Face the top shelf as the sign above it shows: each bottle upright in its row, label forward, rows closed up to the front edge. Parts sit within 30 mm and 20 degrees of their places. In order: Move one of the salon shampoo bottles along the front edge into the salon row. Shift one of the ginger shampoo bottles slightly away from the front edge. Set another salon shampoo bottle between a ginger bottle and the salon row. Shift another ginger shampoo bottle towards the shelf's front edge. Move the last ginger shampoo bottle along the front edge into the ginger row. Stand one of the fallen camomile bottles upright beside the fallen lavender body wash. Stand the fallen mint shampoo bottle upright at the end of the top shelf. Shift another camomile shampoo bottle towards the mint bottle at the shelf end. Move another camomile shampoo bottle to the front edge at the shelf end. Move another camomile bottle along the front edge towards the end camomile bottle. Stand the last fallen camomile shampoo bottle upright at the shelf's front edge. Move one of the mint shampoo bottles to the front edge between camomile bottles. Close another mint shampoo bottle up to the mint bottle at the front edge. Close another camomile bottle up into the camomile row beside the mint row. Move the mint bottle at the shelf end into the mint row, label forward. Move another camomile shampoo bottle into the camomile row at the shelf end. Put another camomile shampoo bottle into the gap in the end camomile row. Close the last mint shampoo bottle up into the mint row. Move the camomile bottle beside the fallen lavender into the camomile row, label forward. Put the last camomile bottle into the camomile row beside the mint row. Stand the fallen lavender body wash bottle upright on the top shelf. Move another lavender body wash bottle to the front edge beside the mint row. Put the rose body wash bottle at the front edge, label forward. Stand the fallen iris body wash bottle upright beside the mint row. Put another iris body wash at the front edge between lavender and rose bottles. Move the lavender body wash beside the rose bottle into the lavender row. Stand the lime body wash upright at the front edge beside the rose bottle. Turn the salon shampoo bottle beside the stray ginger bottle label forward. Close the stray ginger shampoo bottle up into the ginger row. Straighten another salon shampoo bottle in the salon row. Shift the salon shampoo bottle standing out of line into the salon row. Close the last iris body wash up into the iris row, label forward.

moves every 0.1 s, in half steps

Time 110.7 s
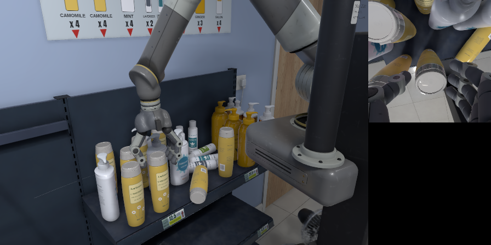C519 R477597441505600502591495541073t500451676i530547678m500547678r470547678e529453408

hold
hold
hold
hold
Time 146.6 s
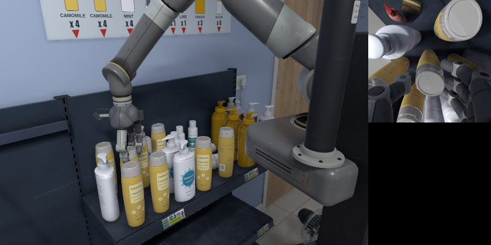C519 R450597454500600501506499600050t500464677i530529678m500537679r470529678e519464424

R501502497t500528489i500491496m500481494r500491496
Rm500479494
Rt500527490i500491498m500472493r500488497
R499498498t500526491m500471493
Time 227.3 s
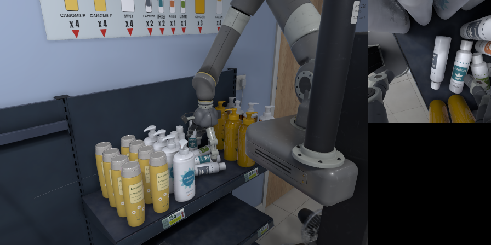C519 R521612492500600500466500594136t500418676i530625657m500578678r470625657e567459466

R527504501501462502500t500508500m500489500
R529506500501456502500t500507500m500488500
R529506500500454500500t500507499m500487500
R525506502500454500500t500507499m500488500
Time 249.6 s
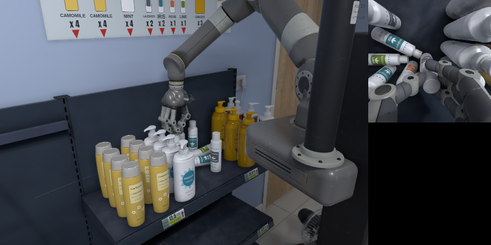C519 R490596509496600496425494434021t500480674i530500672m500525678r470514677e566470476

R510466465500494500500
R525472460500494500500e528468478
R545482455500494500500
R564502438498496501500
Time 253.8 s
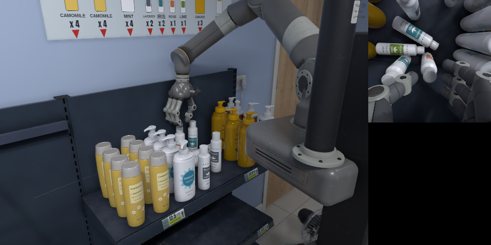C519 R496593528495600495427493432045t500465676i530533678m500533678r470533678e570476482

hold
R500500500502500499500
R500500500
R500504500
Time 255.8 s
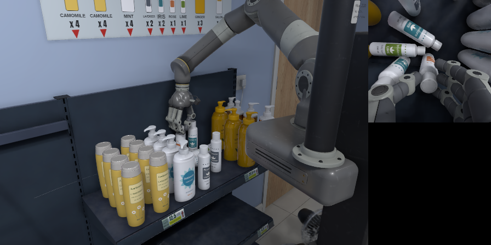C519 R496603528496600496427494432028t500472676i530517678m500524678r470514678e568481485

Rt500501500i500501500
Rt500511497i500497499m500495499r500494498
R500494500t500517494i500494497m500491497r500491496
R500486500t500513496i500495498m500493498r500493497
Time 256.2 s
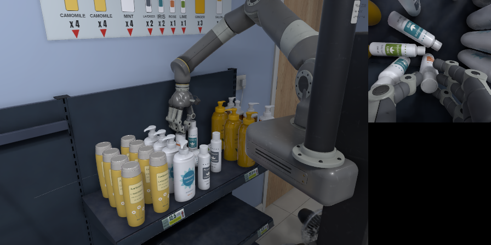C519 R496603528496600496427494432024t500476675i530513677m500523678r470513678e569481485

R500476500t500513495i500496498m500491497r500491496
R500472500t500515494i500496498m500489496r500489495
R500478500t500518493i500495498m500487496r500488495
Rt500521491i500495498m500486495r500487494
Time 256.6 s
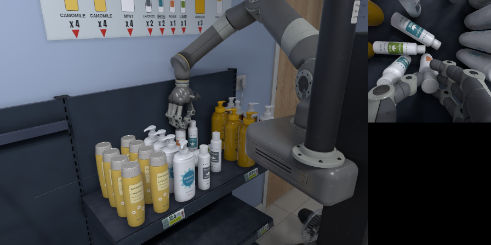C519 R496598528496600496427494432023t500477675i530507674m500523678r470513678e569478483

R500498500t500523490i500495498m500484494r500485493
Rt500524489m500483494r500484493
Ri500496499m500481494r500483493
R502496499
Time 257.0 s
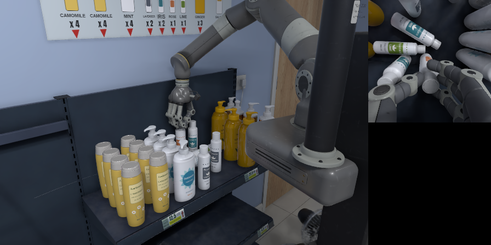C519 R496598528496600496427494432022t500478674i530503673m500524678r470513678e569478483

R502484495500494500500
R502468490500486500500e513488494
R506458484500482500500
R515456480500482500500
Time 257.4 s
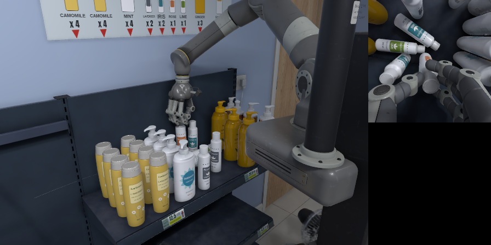C519 R497593526496600496433494426022t500479674i530501672m500524678r470513678e572475482

R525458464499478498500
R536462448497474499500t500523490m500480492r500482492
R553474429498470501500
R569490415498466501500
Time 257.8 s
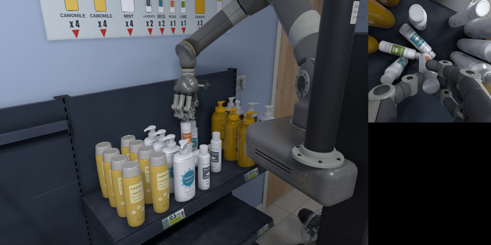C519 R505585515497600495449494414022t500479674i530501672m500524678r470513678e580465475

R574510408496466500500
R574526413496466500500
R578536420496468500500e550482479
R585536430496470500500
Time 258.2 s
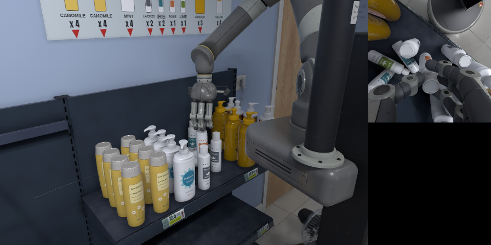C519 R522590496498600492472492404022t500479674i530501672m500524678r470513678e591458468

R587536451497472499500
R583536475497478499500
R570536503497484499500
R554534521497488499500
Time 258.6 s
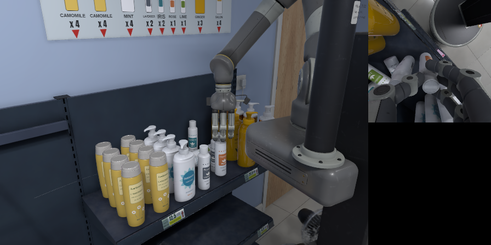C519 R539598490500600491490491401022t500479674i530501672m500524678r470513678e600457466

R532528521500494500500t500522491m500479492r500481492
R511522510t500517494m500484495r500486494
R501510502t500506498m500495498r500495498
Rt500499500i500501500m500501500r500501500
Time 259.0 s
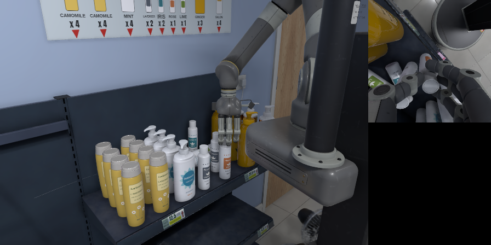C519 R544603493500600490492491401023t500478675i530501672m500524678r470513678e602460469

R501500497t500498499i500502500m500502500r500502500
R500500496t500497500i500504501m500503500r500503500
Rt500497500i500505501m500504500r500504500
R499498498t500487501i500524504m500511500r500519500
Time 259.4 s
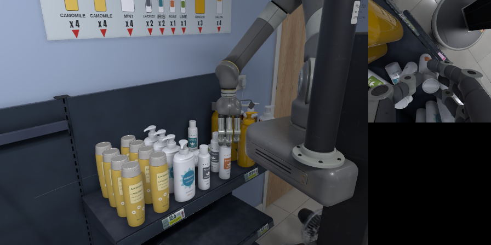C519 R544603492500600491492491401030t500475674i530504673m500528678r470517678e602460469

Rt500486501i500525504m500507500r500519499
R502500499t500489501i500522504m500503500r500513500
Rt500497501r500504500
R500500500t500501501i500506501
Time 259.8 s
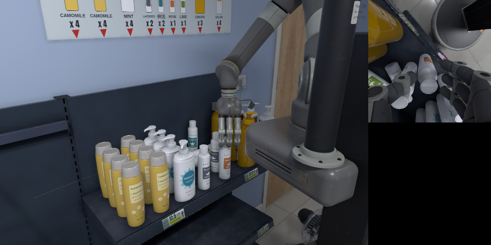C519 R544603492500600491492491401048t500463676i530530678m500534678r470534678e602460469

hold
Rt500502500
Ri500501500
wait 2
R500484500
R500470500
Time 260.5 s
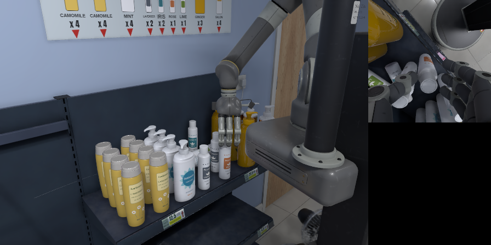C519 R544602492500600491492491401046t500465676i530533678m500534678r470533678e602459468

R500466500
R499472498
R500474504
R501476506
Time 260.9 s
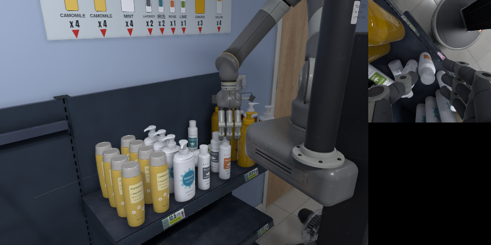C519 R543595492500600491492491401046t500465676i530533678m500534678r470533678e603456463

R500484504
hold
hold
hold
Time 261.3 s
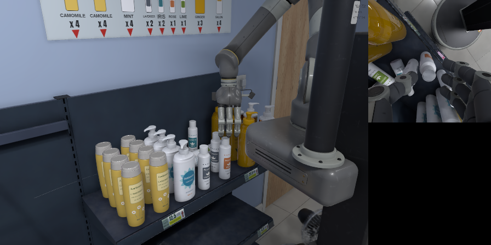C519 R543593493500600491492491401046t500465676i530533678m500534678r470533678e604455462

Ri500501500
Rt500492503i500513503m500508502r500513502
Rt500473506i500538503m500526505r500537503
Rt500455503i500574489m500539502r500573489
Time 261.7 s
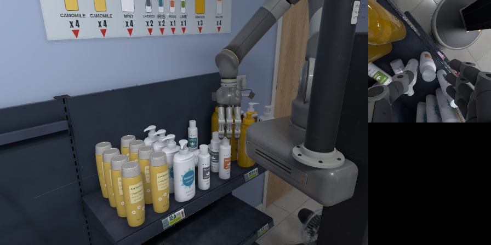C519 R543593493500600491492491401077t500450681i530558682m500550683r470558682e604455462

Rt500452497i500567483m500546497r500567483
Rt500468495i500544482m500533495r500545482
Rt500483496i500518489r500519488
Rt500490496i500512491r500512491
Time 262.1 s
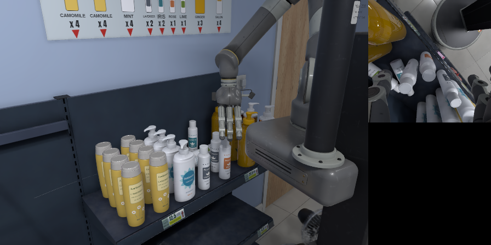C519 R543593493500600491492491401152t500411677i530616664m500589679r470616663e604455462

Rt500495498i500510493r500509493
R499500503
R485504516498498501500
R469508532495496503500
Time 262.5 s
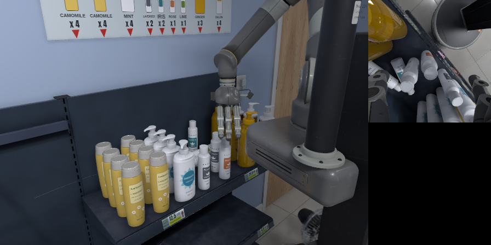C519 R541594495500599490493490401152t500407676i530624657m500590678r470625657e603456464

R443514557492496502500
R427520571490494502500
R441518554492494502500
R467512528t500504500m500496500
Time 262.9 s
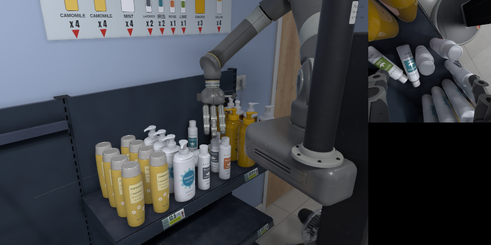C519 R528597507499598482497482402152t500407676i530624657m500590678r470624657e597468477

R484506509t500512500m500488500
R491504504t500512500
R492504506501498502500t500510499m500490499
R494502505t500508499m500490499
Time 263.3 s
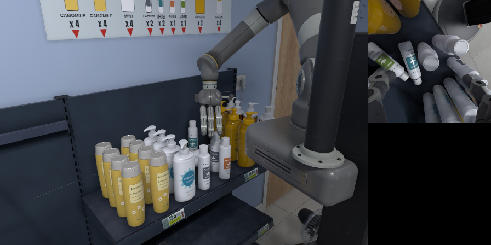C519 R526598509499599483498483401131t500421676i530624657m500576678r470624657e595471479

R497502503t500507500m500489500
R496502502t500507500m500488500
R495502503t500507500m500488500
R495502504t500507500m500488500
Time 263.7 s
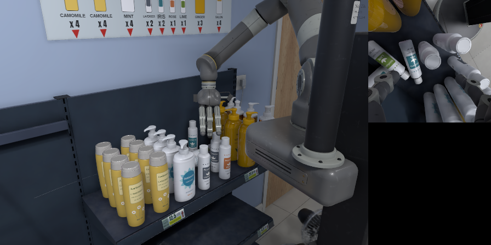C519 R525599509498599483498483401108t500429676i530624657m500561678r470624657e594471480

R497504503t500508500m500488500
R496504502500498500500t500508500m500488500
R495502503t500509500m500488500
R495502503t500509500m500488500
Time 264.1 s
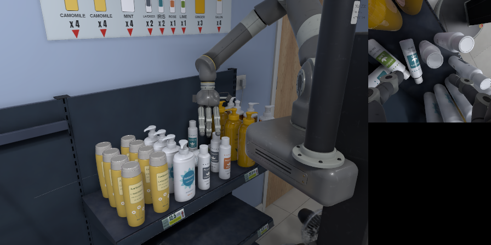C519 R524599510499599483499483401085t500438676i530624657m500546678r470624657e594472481

R495504503t500510500m500488500
R495504503t500510500m500488500
R496502502t500510500m500495500
R496502502t500511500m500496500
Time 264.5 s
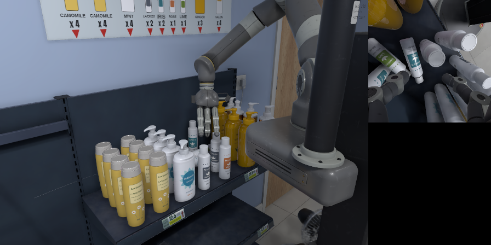C519 R523600510499599483499483401063t500449676i530624657m500535678r470624657e593473482

R496502502500498500500t500511500m500498500
R495502503t500512500
R495502503t500503500
R495504503t500507498i500498502m500488497r500498501
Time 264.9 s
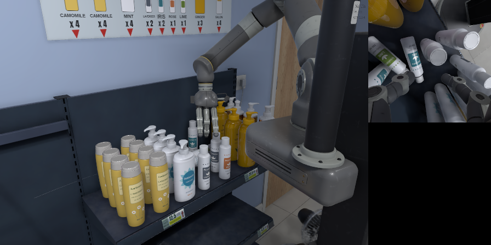C519 R522601511499599483500483401051t500459676i530624657m500533678r470624657e592474482

R495504503t500504500i500501500m500499500r500500499
R495504503500498500500t500505500r500501499
R496502502t500505499i500499501m500497499r500501500
R496502502t500502500i500500499m500503500r500501500
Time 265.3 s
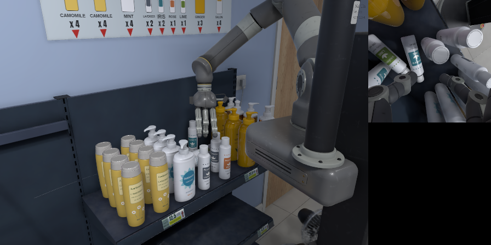C519 R521602511499599483501483401041t500464675i530623658m500529677r470625657e591475483

R497504503t500501500i500501499
R497504503i500503497
R495504503500498500500m500502501
R495504503
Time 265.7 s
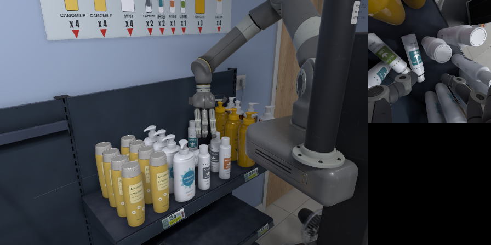C519 R520603512499598483502483402045t500464676i530622659m500533678r470624658e590476484

R496502502
R496502502
R495504503502498499500
R495504503
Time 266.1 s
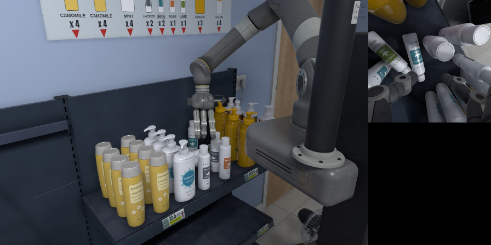C519 R519603513500599483502483401045t500464676i530622659m500533678r470624658e589477484

R496504502
R496504502
R496504502500498500500
R496504502
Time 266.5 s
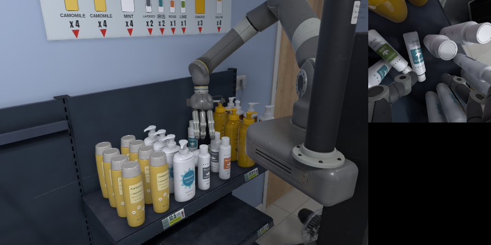C519 R518604513500599483503483401045t500464676i530622659m500533678r470624658e588478485

R496504502
R495502503
R495502503501498502500e503508505
R495504503
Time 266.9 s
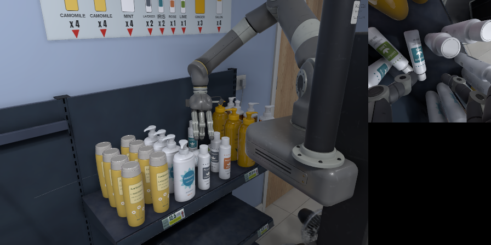C519 R517605513500599484504484401045t500464676i530622659m500533678r470624658e587479486

R496506502500498500500
R495506503
R490510502502496499500
R485518505502492499500
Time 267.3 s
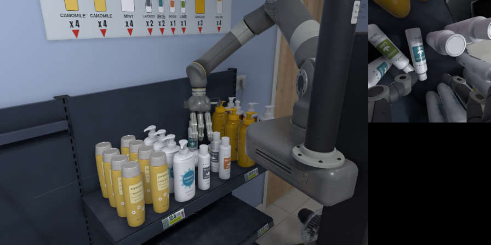C519 R515607514500599484507484401045t500464676i530622659m500533678r470624658e586480487

R459546512505482502500
R434576515510472502500
R430582506512474501500
R440570495512484501500
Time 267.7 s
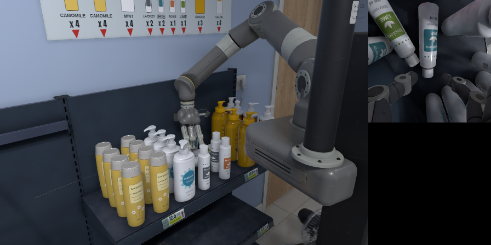C519 R502622516502600490524490403045t500464676i530622659m500533678r470624658e574491491

R463546491510494502500
R478528490507498501500
hold
R497504497
